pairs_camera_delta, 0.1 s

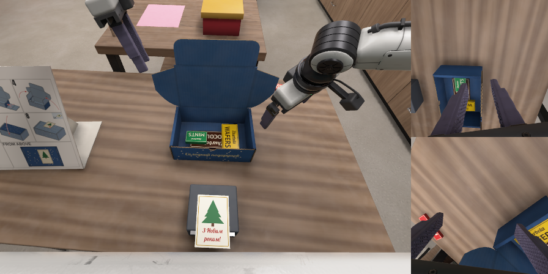R 226 -75 552, 9 24 97, -83 55 -6, 128. L -168 -201 515, 24 60 76, -11 -76 64, 40. Base. Head 0 55. Camera 550, 0 -57 -82

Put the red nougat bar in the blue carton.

R: position x=+36 y=-21 z=+15 rotation rx=+1.0 ry=-2.6 rz=-15.9 | L: position x=+8 y=-9 z=+0 rotation rx=+2.5 ry=+6.4 rz=+6.5 | base forward=+0 left=+0 turn_left=+0.0
